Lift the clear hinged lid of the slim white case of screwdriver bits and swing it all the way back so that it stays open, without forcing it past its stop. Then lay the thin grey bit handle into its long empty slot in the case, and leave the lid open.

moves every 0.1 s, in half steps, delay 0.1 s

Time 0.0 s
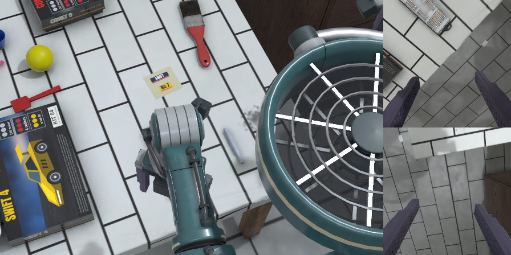C562 R592711397498600500487500599080e646666396 L503722337499600503594502466080e521666283

hold
L501500502
L502502509503502500500
L503506519504504502500
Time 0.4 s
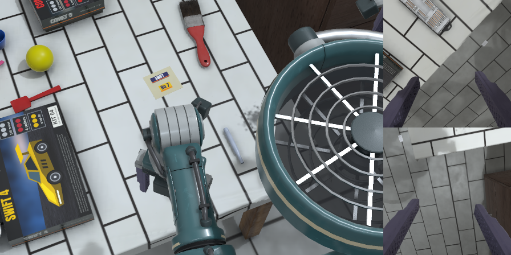C562 R592711397498600500487500599080e646666396 L503722337499600503594502466080e521666283

L506508532507508502500
L510510545511510504500
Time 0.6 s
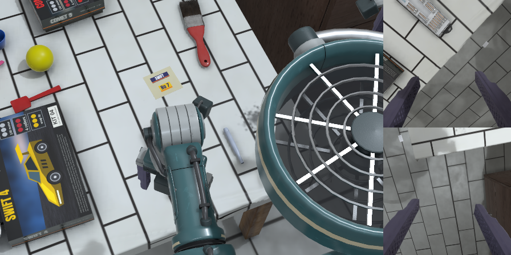C562 R592711397498600500487500599080e646666396 L503722339498600504593503464080e520668283

L513512558515510502500
L517512568520512504500e497546527
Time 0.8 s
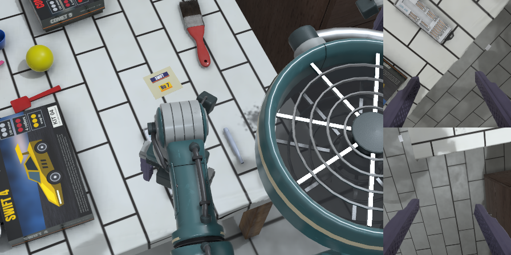C562 R592711397498600500487500599080e646666396 L504723342498600507592504462080e520671285

L519510576524512503500e499558530
L523510581528508502500e504562529
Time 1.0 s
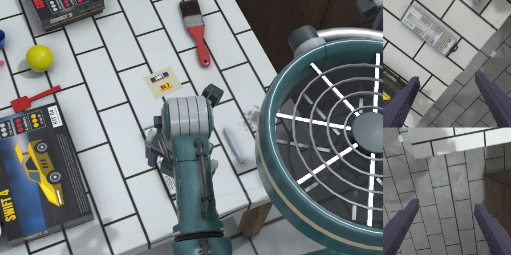C562 R592711397498600500487500599080e646666396 L506725350497599514590509458080e519675288

L527506585531506502500e509568532
L527502585535502501500e518576532
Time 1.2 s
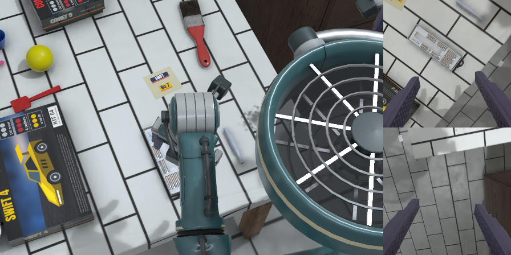C562 R592711397498600500487500599080e646666396 L508726358497597524589514456080e520682291

L524498582536496498500e525578531
L518496575537490497500e532578531
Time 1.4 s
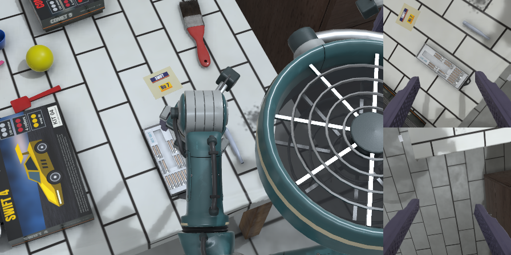C562 R592711397498600500487500599080e646666396 L511726367497594535588519457080e521689295

L511496565536484495500e541578528
L505498551535480491500e549578526
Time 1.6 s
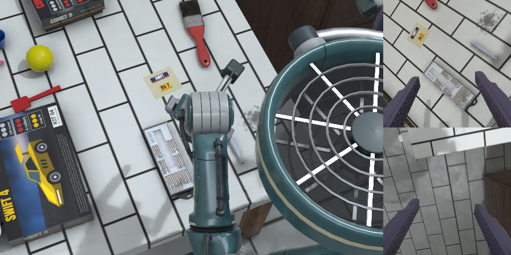C562 R592711397498600500487500599080e646666396 L513725375496588547590524463080e524697298

L496502538532474488500e556576525
L489508523528468489500e562570520
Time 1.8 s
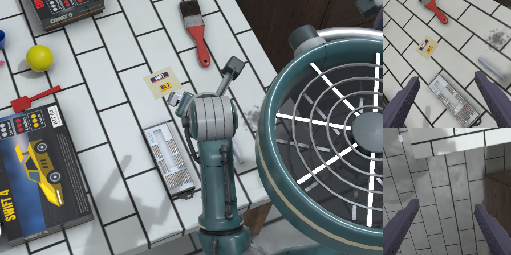C562 R592711397498600500487500599080e646666396 L513725381495582557593525472080e529705301

L482518507522464486500e565562517
L479526494518462484500e568554515
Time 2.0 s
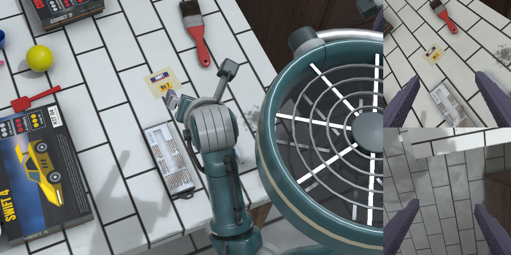C562 R592711397498600500487500599080e646666396 L512726384492576565596523485080e535713304

L477534483512462484500e570548513
L479542473508462485500e567540510
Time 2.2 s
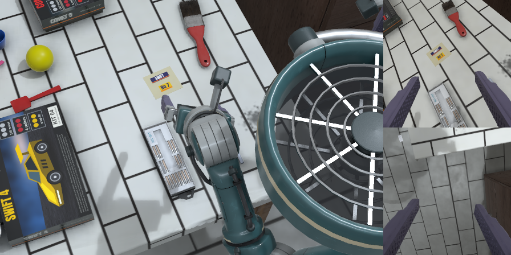C562 R592711397498600500487500599080e646666396 L510728383487572569598518500080e542719305

L484546466504464486500e563534509
L487548464501466486500e559526507
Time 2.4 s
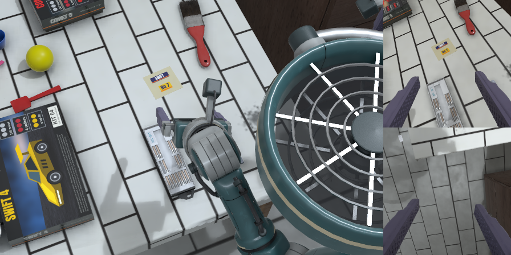C562 R592711397498600500487500599080e646666396 L508732381482570569598512513080e549723306

L493544464499472487500e549518505
L495540467498476489500e541514504
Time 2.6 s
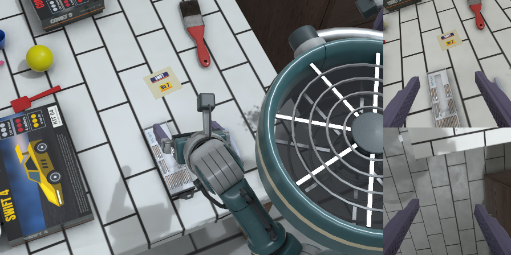C562 R592711397498600500487500599080e646666396 L507736378479570568597508523080e556726307

L496532471496482490500e532510504
L499522480498488494500e521506503
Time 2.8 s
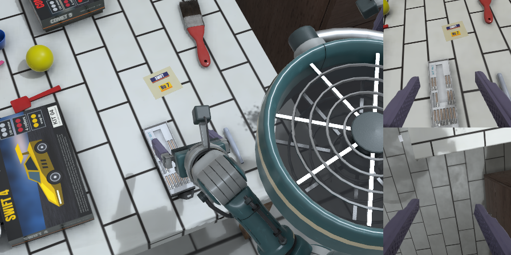C562 R592711397498600500487500599080e646666396 L506742373475572565594502534080e560728307

L501512489497494497500
hold
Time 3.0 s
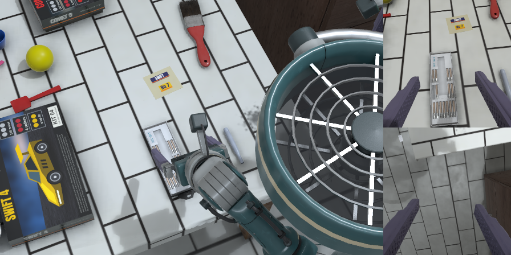C562 R592711397498600500487500599080e646666396 L506744371474573563592500538080e563728308

hold
L498500501
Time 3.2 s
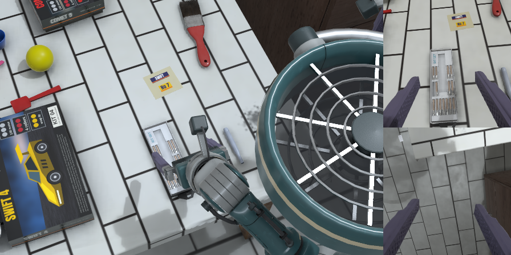C562 R592711397498600500487500599080e646666396 L506745370473574562592500539080e563728308

hold
L500502500500500500480
L495520497
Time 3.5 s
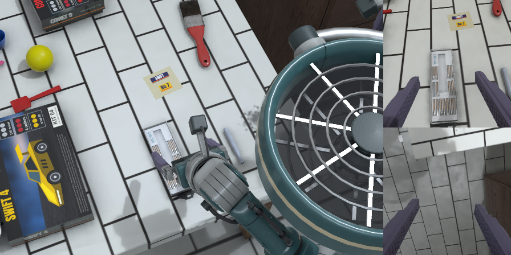C562 R592711397498600500487500599080e646666396 L506745370473574562592500539080e563728308

L488548495
L486564493
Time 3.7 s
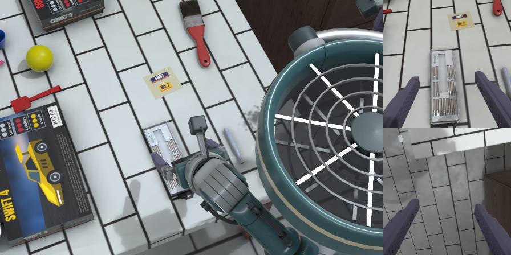C562 R592711397498600500487500599080e646666396 L505746370473574562592500539080e563728307

L489562494
L495546497
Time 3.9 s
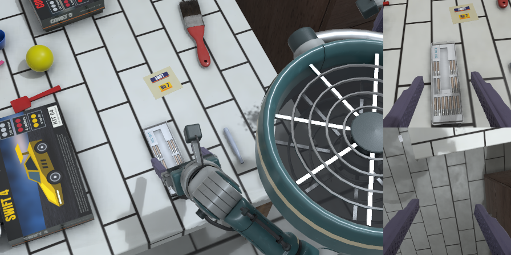C562 R592711397498600500487500599080e646666396 L504751370474574562592500539068e564729306

L499526498
L500510500
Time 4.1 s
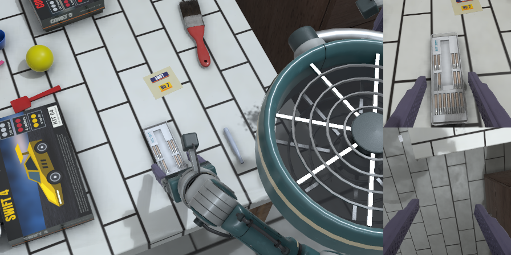C562 R592711397498600500487500599080e646666396 L503758369474574562592500539060e566729306

L500502500500502500500
L500500500
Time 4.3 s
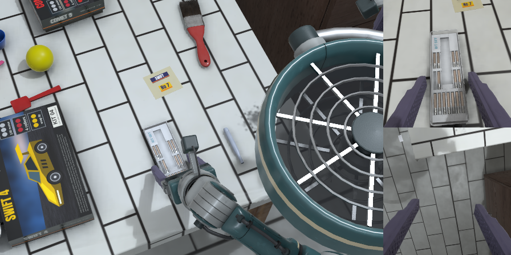C562 R592711397498600500487500599080e646666396 L503759369474574562592500539060e566729305

L500500500500500500485
L500500500
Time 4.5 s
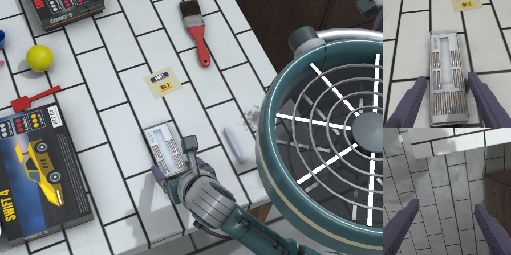C562 R592711397498600500487500599080e646666396 L503760369474574563592500538060e566729305

hold
hold
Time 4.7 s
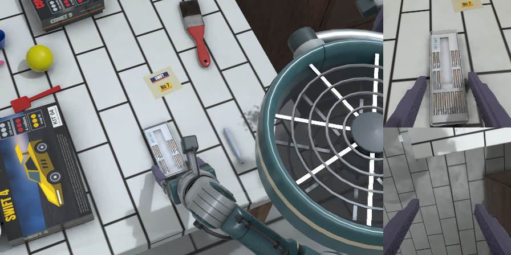C562 R592711397498600500487500599080e646666396 L503760369474574563592500539059e566729305

hold
hold
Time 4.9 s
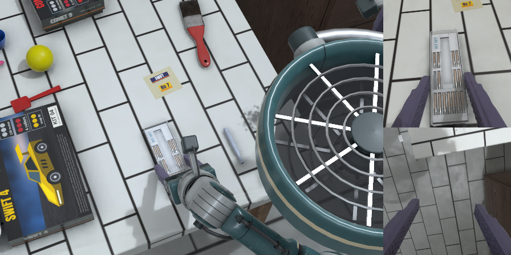C562 R592711397498600500487500599080e646666396 L503760369474574563592500539048e566729305

hold
L500502500502500499495
L501504502
L504504502502500493500
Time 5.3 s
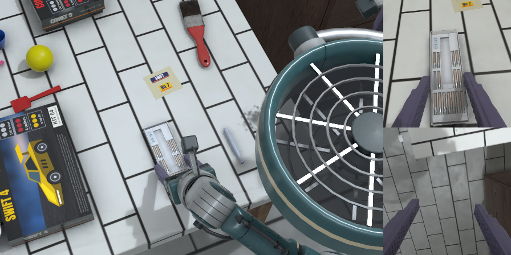C562 R592711397498600500487500599080e646666396 L503760369474573563592500539048e566729305

L505504503505500488500
L507502502507500483500
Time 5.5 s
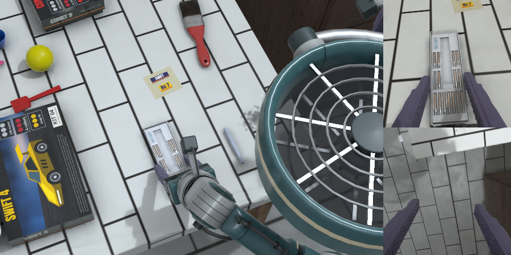C562 R592711397498600500487500599080e646666396 L503760369474573563592499539048e566729305

L507500502508500479500
L507498502512500471500
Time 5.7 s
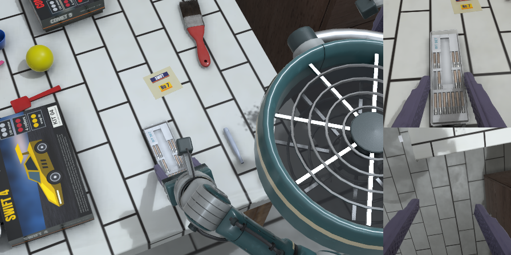C562 R591711397498600500487500599080e646666396 L503759369478573565592493539048e564729306

L503494500514500464500
L502494499514500461500
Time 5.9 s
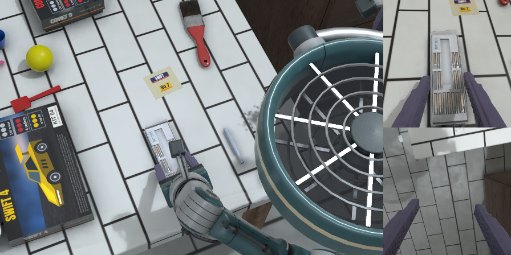C562 R592711397498600500487500599080e646666396 L503759369485572568591483538048e562728306

L497494497514500461500
L495494497514500461500
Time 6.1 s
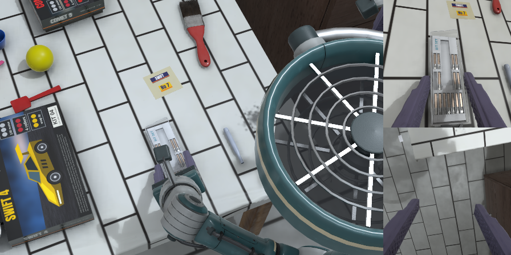C562 R592711397498600500487500599080e646666396 L503758369495569572588469536048e558727307

L495494497514500461500
L495496497512500463500
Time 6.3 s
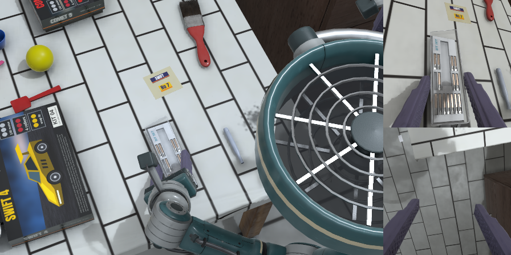C562 R592711397498600500487500599080e646666396 L503757369502566575584458535048e553725308

L493496495512500463500
L492498497512498463500
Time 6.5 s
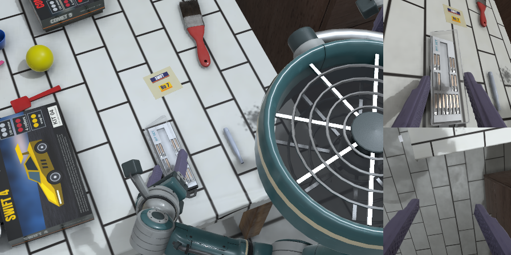C562 R592711397498600500487500599080e646666396 L502756369513559579576442531048e549722309

L492498497512498463500
L495498497509500474500
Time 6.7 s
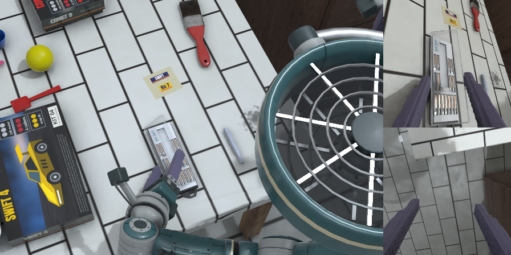C562 R592711397498600500487500599080e646666396 L501756369521553582567431527048e543719309

hold
hold
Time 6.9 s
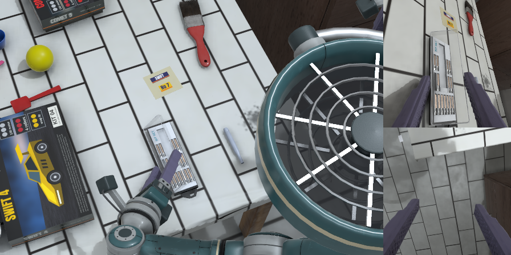C562 R592711397498600500487500599080e646666396 L501755368526547584560424524048e539715310

hold
hold
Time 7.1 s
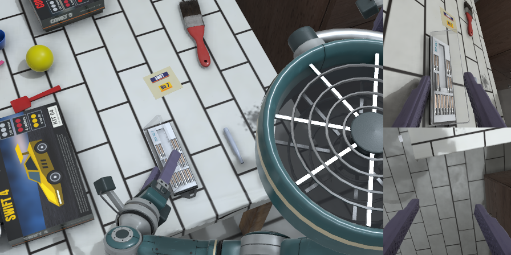C562 R592711397498600500487500599080e646666396 L501755368527546585558423524048e538715310

L500502500500500500510
L500502500500500500508
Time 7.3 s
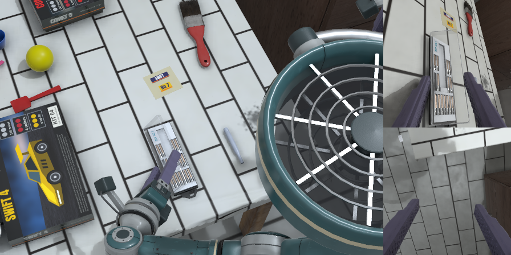C562 R592711397498600500487500599080e646666396 L501755368527546585559423524048e538715310

hold
hold
